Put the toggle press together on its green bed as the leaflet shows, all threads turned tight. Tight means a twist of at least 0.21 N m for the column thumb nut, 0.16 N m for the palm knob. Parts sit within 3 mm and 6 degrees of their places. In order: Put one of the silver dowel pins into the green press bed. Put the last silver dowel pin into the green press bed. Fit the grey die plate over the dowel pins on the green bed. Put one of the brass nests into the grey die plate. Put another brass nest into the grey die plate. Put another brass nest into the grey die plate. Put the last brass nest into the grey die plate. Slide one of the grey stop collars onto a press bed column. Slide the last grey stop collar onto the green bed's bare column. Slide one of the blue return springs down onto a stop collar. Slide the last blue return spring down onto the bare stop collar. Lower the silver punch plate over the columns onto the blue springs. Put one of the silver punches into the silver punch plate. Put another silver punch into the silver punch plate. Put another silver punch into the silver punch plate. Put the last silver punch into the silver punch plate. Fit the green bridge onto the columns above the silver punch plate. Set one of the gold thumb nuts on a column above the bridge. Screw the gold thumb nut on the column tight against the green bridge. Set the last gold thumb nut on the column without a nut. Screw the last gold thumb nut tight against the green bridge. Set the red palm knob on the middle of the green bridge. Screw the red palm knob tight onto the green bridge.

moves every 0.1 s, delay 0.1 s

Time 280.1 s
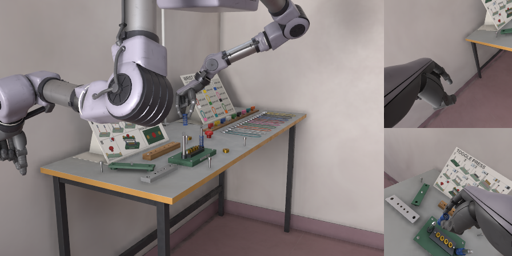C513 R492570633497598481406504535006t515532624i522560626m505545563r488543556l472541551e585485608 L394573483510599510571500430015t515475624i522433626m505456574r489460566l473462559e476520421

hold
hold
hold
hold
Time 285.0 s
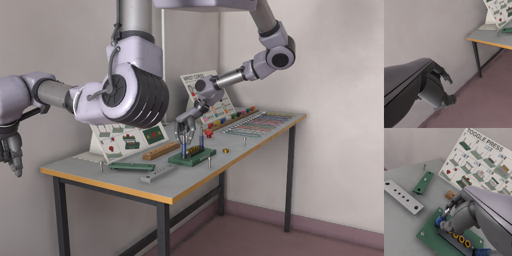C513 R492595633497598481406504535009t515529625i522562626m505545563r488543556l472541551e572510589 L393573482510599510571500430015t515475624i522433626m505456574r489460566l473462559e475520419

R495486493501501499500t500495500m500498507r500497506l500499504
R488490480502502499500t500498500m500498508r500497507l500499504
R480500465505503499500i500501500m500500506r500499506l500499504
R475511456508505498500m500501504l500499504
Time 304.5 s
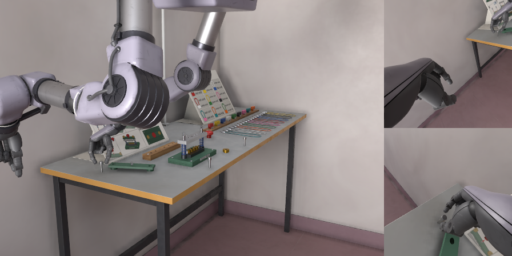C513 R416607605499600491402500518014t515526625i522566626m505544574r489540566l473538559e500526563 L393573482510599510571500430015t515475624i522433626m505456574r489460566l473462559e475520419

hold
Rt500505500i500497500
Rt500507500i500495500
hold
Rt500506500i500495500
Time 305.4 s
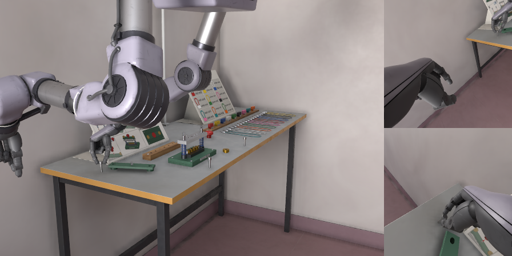C513 R416607605499600491402500518002t515534625i522559626m505544574r489540566l473538559e500526563 L393573482510599510571500430015t515475624i522433626m505456574r489460566l473462559e475520419

Rt501508498i499492498m500500497r500500497l500500497
Rm500500497r500500497
Rm500500497r500500497l500500498
Rt502508498m500500497r500500497l500500498
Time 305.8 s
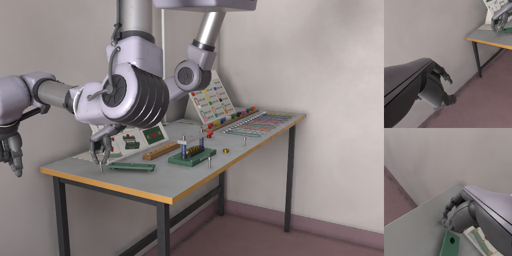C513 R416607605499600491402500518001t514535624i521559626m505544570r489540562l473538556e500526563 L393573482510599510571500430015t515475624i522433626m505456574r489460566l473462559e475520419

hold
R500499500m500500497r500501498l500501498
R500497500
R500494500
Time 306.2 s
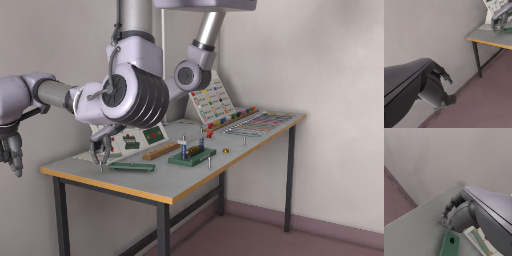C513 R416607605499600491402500518001t514535624i521559626m505544567r489540559l473538554e500526563 L393573482510599510571500430015t515475624i522433626m505456574r489460566l473462559e475520419

R500492500m500501498r500501499l500501499
R504489500500501500500
R511486500500504500500
R521485499500507500500
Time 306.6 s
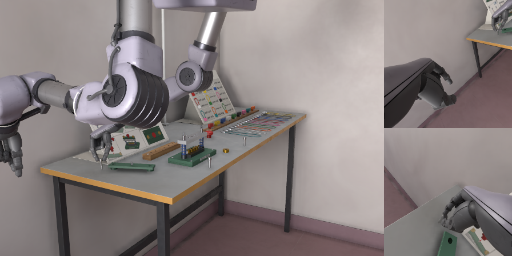C513 R417603605499600491402500519001t514535624i521559626m505545564r488541558l472539553e502527562 L393573482510599510571500430015t515475624i522433626m505456574r489460566l473462559e475520419

R529484499500510500500
R530486499500510500500
R527489499500509500500
R518493499500505500500
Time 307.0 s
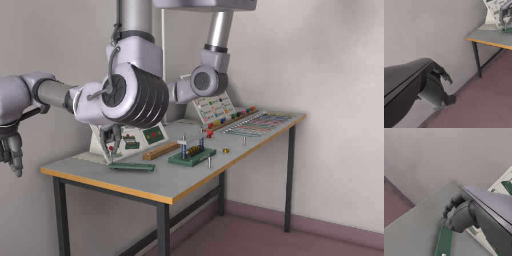C513 R428597605497600492405500531001t514535624i521559626m505545564r488542558l472539553e514529555 L393573482510599510571500430015t515475624i522433626m505456574r489460566l473462559e475520419

hold
hold
Rt503507498m500500501
hold
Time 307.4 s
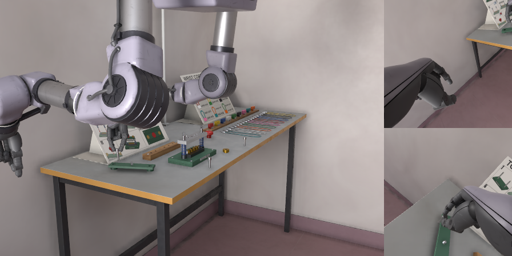C513 R432595605497600492407500535001t514535624i521559626m505545564r488542558l472539553e518530552 L393573482510599510571500430015t515475624i522433626m505456574r489460566l473462559e475520419

hold
B500499500
B498492500
B495480500
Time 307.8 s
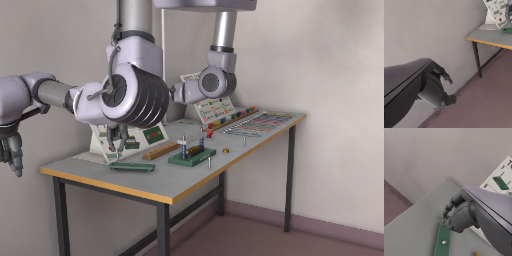C513 R432595605497600492406500535002t515535625i521559626m505545565r488542558l472539553e518530552 L393573482510599510571500430015t515475624i522433626m505456574r489460566l473462559e475520419

B491466500
R503500503 B488454500
B486446500
B486442500
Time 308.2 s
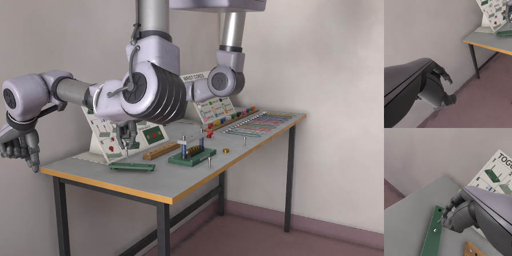C513 R441595614497600492406500535002t515535625i521559626m505545565r488542558l472539553e528530562 L402573491510599510571500430015t515475624i522433626m505456574r489460566l473462559e485520429

B485442500
B486445500
B487451501
B490462501
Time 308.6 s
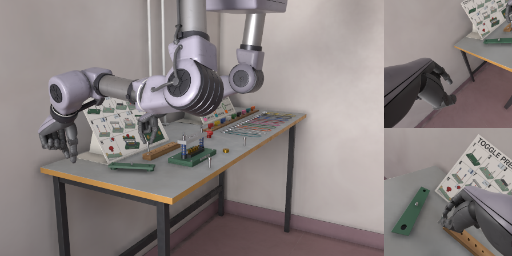C513 R459595633497600492406500535002t515535625i521559626m505545565r488542558l472539553e545530580 L420573509510599510571500430015t515475624i522433626m505456574r489460566l473462559e502520447

B494475500
B498489500
hold
hold
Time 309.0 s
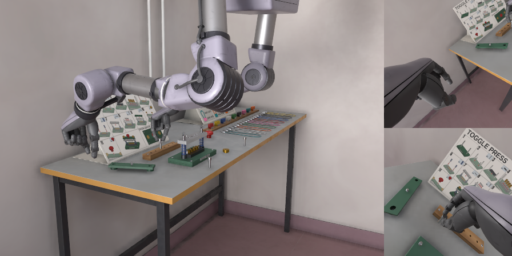C513 R468595642497600492406500535002t515535625i521559626m505545565r488542558l472539553e554530589 L429573518510599510571500430015t515475624i522433626m505456574r489460566l473462559e511520456

hold
hold
hold
hold
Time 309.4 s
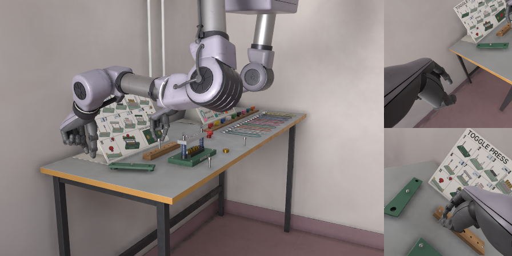C513 R467595641497600492406500535002t515535625i521559626m505545565r488542558l472539553e553530589 L428573518510599510571500430015t515475624i522433626m505456574r489460566l473462559e511520456

R511492500500503500500
R524484500500507500500
R536477499500512500500
R542474499500515500500
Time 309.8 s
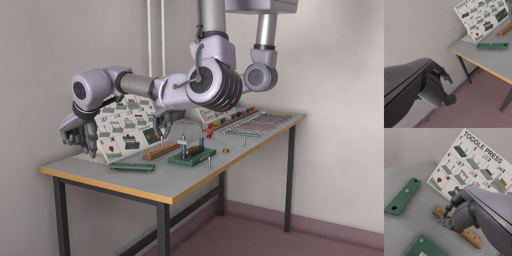C513 R470593641497600492408500538002t515535625i521559626m505545565r488542558l472539553e558530587 L428573518510599510571500430015t515475624i522433626m505456574r489460566l473462559e511520456

R543473499500516500500
R542476499499514500500
R537483499500512500500
R529492500500509500500
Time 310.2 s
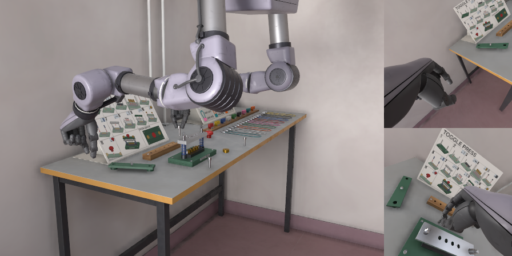C513 R490581640494600493419500558002t515535625i521559626m505545565r488542558l472539553e574528579 L428573518510599510571500430015t515475624i522433626m505456574r489460566l473462559e511520456

R515501500
R505506500
R500506500
R500504500
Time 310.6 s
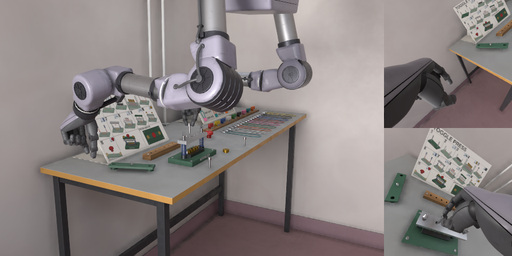C513 R498580640494600493424500565002t515535625i521559626m505545565r488542558l472539553e581526576 L428573518510599510571500430015t515475624i522433626m505456574r489460566l473462559e511520456

hold
hold
hold
Rt500508498i499492497m500500499r500501499l500500499
hold
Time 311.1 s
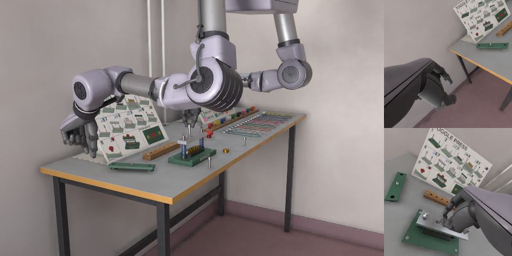C513 R498581640494600493424500565002t515535625i521559626m505545565r488542558l472539553e581526577 L428573518510599510571500430015t515475624i522433626m505456574r489460566l473462559e511520456

hold
hold
Rt503508498
R499500499
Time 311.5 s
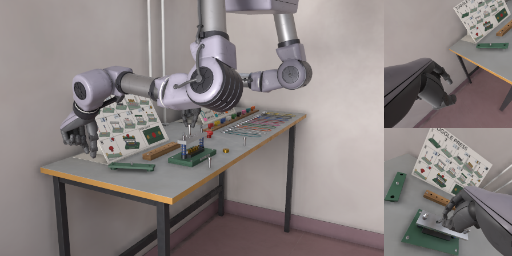C513 R498581640494600493424500565001t514535625i521558626m505545564r488543557l472539552e581526577 L428573518510599510571500430015t515475624i522433626m505456574r489460566l473462559e511520456

hold
hold
hold
hold
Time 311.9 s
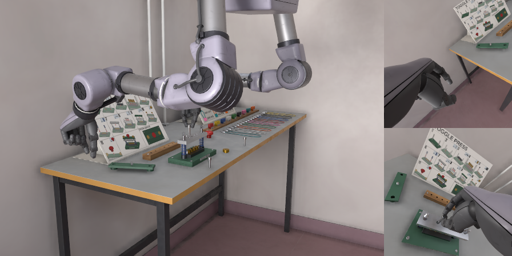C513 R497581640494600493424500565002t515535625i521558626m505545564r488543557l472539552e581526576 L428573518510599510571500430015t515475624i522433626m505456574r489460566l473462559e511520456

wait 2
R499503498504500497500
R499505497508501495500
R498505497506500496500
R499504500
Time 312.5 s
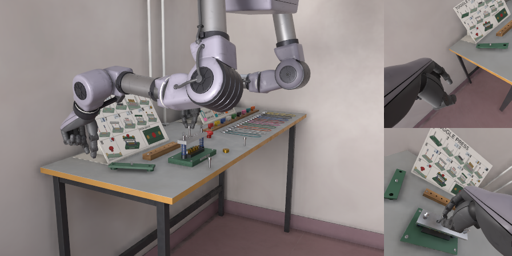C513 R497582639498600499424499565002t515535625i521558626m505545564r488543557l472539552e578526573 L428573518510599510571500430015t515475624i522433626m505456574r489460566l473462559e511520456

R500503502
R500503501
R500503500
R500503500
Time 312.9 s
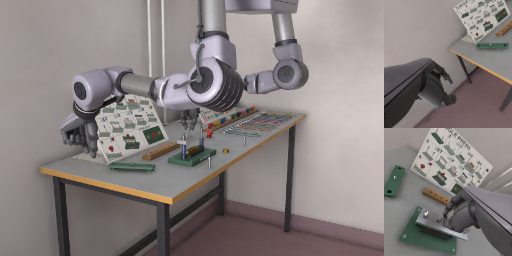C513 R497583640499600501424499565002t515535625i521558626m505545564r488543557l472539552e577526572 L428573518510599510571500430015t515475624i522433626m505456574r489460566l473462559e511520456

hold
hold
hold
R501495500
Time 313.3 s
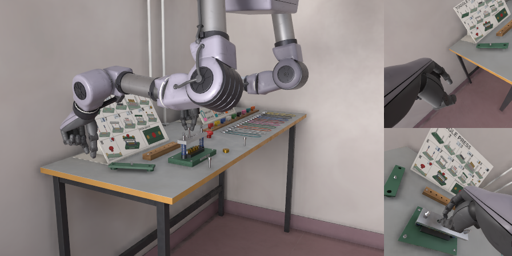C513 R497584640499600501424499565002t515535625i521558625m505545564r488543557l472539552e577526572 L428573518510599510571500430015t515475624i522433626m505456574r489460566l473462559e511520456

R501490500
R500491500
hold
hold
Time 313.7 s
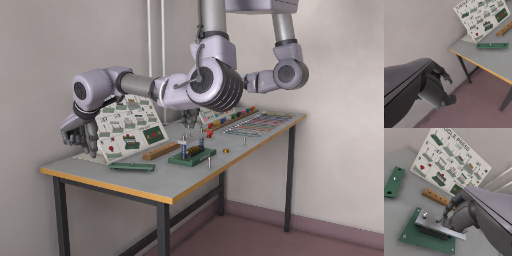C513 R497581640499600501424499565002t515535625i521558625m505545564r488543557l472539552e577526572 L428573518510599510571500430015t515475624i522433626m505456574r489460566l473462559e511520456

hold
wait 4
R500503499498500503500
R501505499495500505500
R502505500
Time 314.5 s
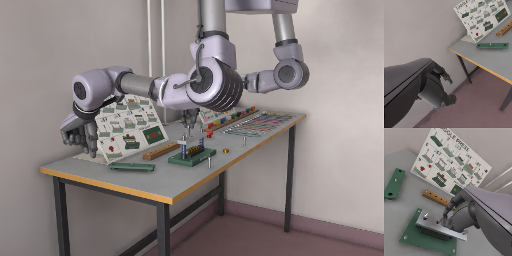C513 R497582639497600499424498565002t515535625i521558625m505545564r488543557l472539552e578526572 L428573518510599510571500430015t515475624i522433626m505456574r489460566l473462559e511520456

R500503501
R499503501
R499502502
R500502502
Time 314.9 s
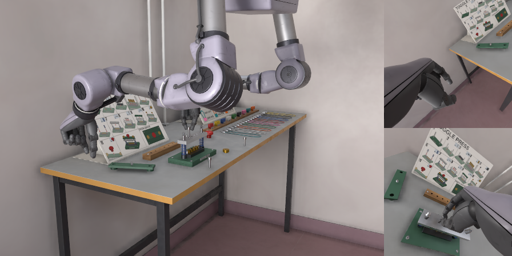C513 R497583639495600496424498565002t515535625i521558625m505545564r488543557l472539552e580526574 L428573518510599510571500430015t515475624i522433626m505456574r489460566l473462559e511520456

R500503500
hold
hold
hold
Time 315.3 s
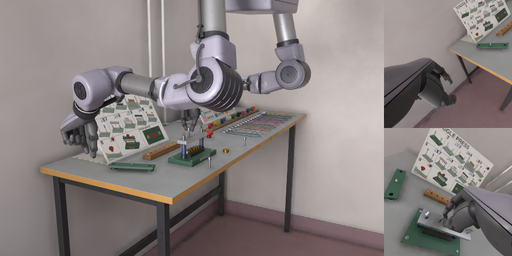C513 R497584640495600496424498565002t515535625i521558625m505545564r488543557l472539552e580526575 L428573518510599510571500430015t515475624i522433626m505456574r489460566l473462559e511520456

R500511500
R500521500
R500517500
R500507500
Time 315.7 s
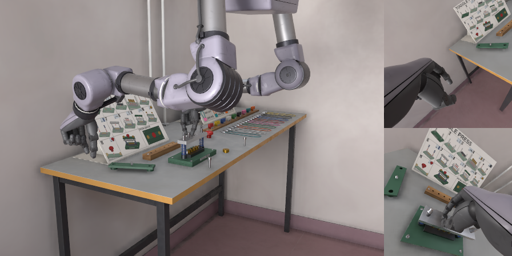C513 R497590640495600496424499565002t515535625i521558625m505545564r488543557l472539552e579527576 L428573518510599510571500430015t515475624i522433626m505456574r489460566l473462559e511520456

R500502500
hold
hold
Rt501504499i499497499
Rt499500500i500499500
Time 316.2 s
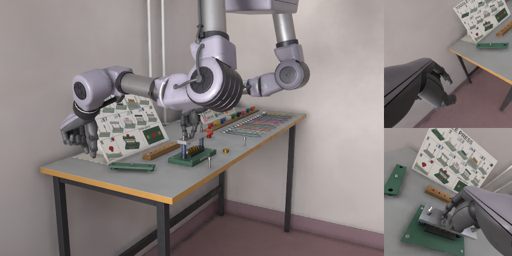C513 R497591640495600496424498565002t515535625i521558625m505545564r488543557l472539552e579527576 L428573518510599510571500430015t515475624i522433626m505456574r489460566l473462559e511520456

R500499499t500499500i500501500
R500498499
R500496500t501499500i500501500
R500494500t500499500i500501500
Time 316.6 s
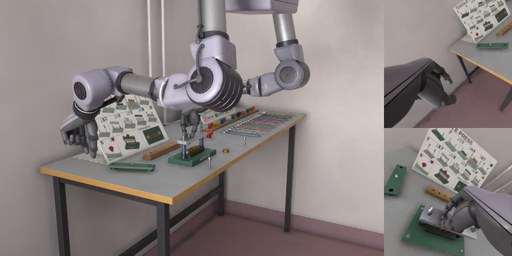C513 R497590640495600496424498565004t514533625i522560626m505545564r488543557l472539552e579527576 L428573518510599510571500430015t515475624i522433626m505456574r489460566l473462559e511520456

R500491500t500495500i500504500m500500501
R502490498t500493500i500507500m500499505r500498504l500499504
R508493491500497500500i500505500m500500506r500499505l500498505
R517499482499493500500m500500506r500499505l500498505
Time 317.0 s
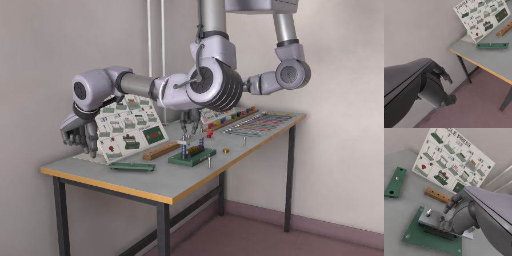C513 R498586639495600496423498564011t515528625i522565626m505544567r488541559l473539554e580526575 L428573518510599510571500430015t515475624i522433626m505456574r489460566l473462559e511520456

R526508472499489500500m500500505r500499505l500499504
R530515467499486500500m500499504r500499504
R531521465498484500500r500499503l500500502
R529523468498484500500
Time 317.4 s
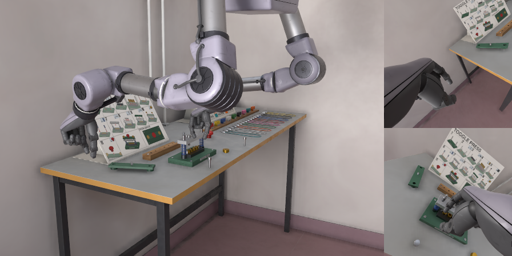C513 R508591626496600494413499550014t515526625i522566626m505544573r489540565l473537559e589522568 L428573518510599510571500430015t515475624i522433626m505456574r489460566l473462559e511520456

R522523477498488500500r500500501
R514522485499492500500
R507514493
R502505498
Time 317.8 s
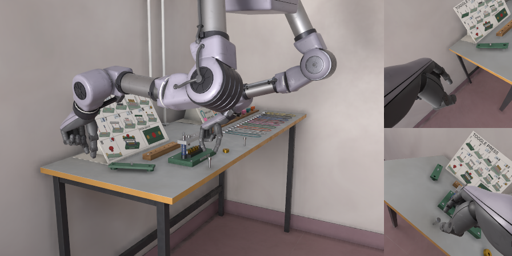C513 R517600617497600492407500536014t515526625i522566626m505543574r489540566l473537559e597518566 L428573518510599510571500430015t515475624i522433626m505456574r489460566l473462559e511520456

hold
hold
R499506499500499500500
R498513498
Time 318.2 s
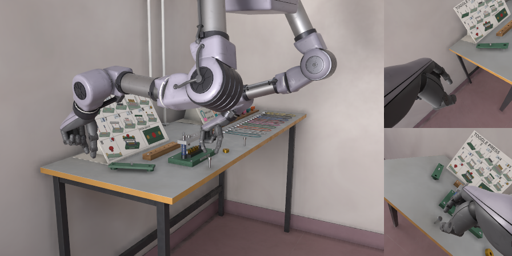C513 R517601617497600492406500535014t515526625i522566626m505543574r489540566l473537559e597518566 L428573518510599510571500430015t515475624i522433626m505456574r489460566l473462559e511520456

R497514498
R498511498
R499507499
R500504500
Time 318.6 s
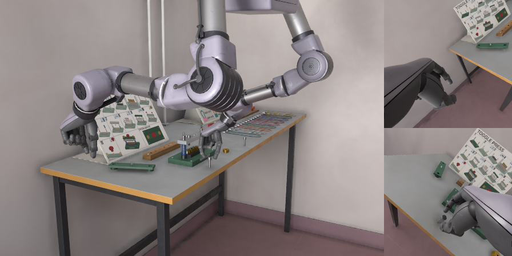C513 R516606616497600492406500535014t515526625i522566626m505543574r489540566l473537559e595520567 L428573518510599510571500430015t515475624i522433626m505456574r489460566l473462559e511520456

R500502500
hold
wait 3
Rt500506500i499496500
Rt500507500i499494500
